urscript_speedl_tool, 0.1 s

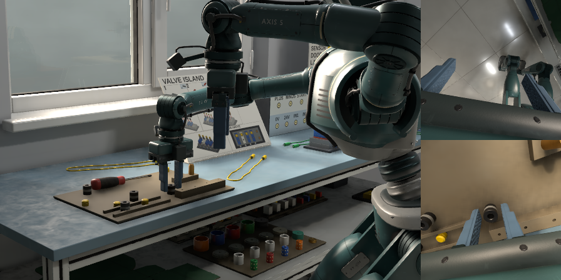R -97 445 1527, 0 100 0, 77 0 64, 34. L 23 216 1072, 0 100 0, 8 0 100, 110. Base. Camera 475, 0 21 98, 100 -1 0

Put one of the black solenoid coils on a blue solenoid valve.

speedl(in_tool([0.000, 0.000, 0.004, 0.00, 0.00, 0.00]), a=5) # right
rq_move(255) # right
speedl(in_tool([0.000, 0.000, 0.000, 0.00, 0.00, 0.00]), a=5) # left
rq_move(0) # left
set_base([0.000, 0.000, 0.00])
